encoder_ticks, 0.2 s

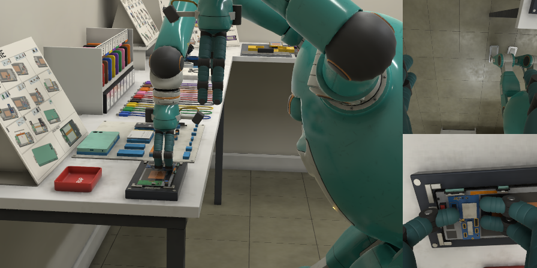R joints 148 29 -117 99 -60 53 171, 443 50 786, -1 0 -100, 0 100 0, 21, tips 0 -20 129, 12 18 131, -12 19 131. L joints 133 117 -63 122 -55 115 -47, 321 382 1038, 0 0 -100, 0 -100 0, 126, tips 0 75 145, 12 -74 147, -12 -74 147. Torso joints 337. Base. Camera 249 1468 1251, 8 -96 -26, -100 -9 2
3737,2378,717,3169,1365,2652,3999,21,0,-20,129,12,18,131,-12,19,131,3560,3384,1327,3433,1420,3356,1512,126,0,75,145,12,-74,147,-12,-74,147,337,0,0,2048

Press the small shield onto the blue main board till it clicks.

3742,2383,722,3169,1370,2659,3994,21,0,-19,130,12,18,131,-12,18,131,3560,3384,1327,3433,1420,3356,1513,126,0,75,145,12,-74,147,-12,-74,147,337,0,0,2048
